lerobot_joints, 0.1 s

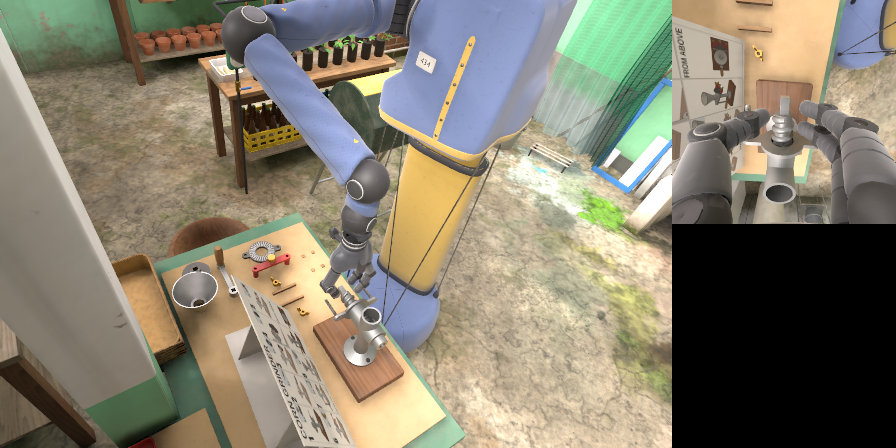R joints 96 6 -110 95 -70 4 17, 700 141 1071, 0 0 -100, -95 30 0, 38, tips 0 -30 177, 15 30 178, -15 30 178. Torso joints 918. Base. Camera 1257 467 1964, -57 -39 -72, -64 76 9
{"j1.pos": 96.3, "j2.pos": 5.9, "j3.pos": -109.9, "j4.pos": 95.3, "j5.pos": -70.4, "j6.pos": 4.3, "j7.pos": 16.5, "grip.pos": 25, "thumb_x.pos": 0.0, "thumb_y.pos": -30.4, "thumb_z.pos": 176.6, "index_x.pos": 15.2, "index_y.pos": 29.8, "index_z.pos": 178.4, "middle_x.pos": -15.2, "middle_y.pos": 29.8, "middle_z.pos": 178.4, "t1.pos": 918.1, "forward.pos": 0.0, "left.pos": 0.0, "turn_left.pos": 0.0}

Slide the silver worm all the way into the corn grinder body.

{"j1.pos": 96.5, "j2.pos": 10.3, "j3.pos": -110.5, "j4.pos": 100.2, "j5.pos": -70.0, "j6.pos": 2.9, "j7.pos": 17.3, "grip.pos": 27, "thumb_x.pos": 0.0, "thumb_y.pos": -32.2, "thumb_z.pos": 176.5, "index_x.pos": 15.2, "index_y.pos": 31.2, "index_z.pos": 178.3, "middle_x.pos": -15.2, "middle_y.pos": 31.3, "middle_z.pos": 178.3, "t1.pos": 918.0, "forward.pos": 0.0, "left.pos": 0.0, "turn_left.pos": 0.0}
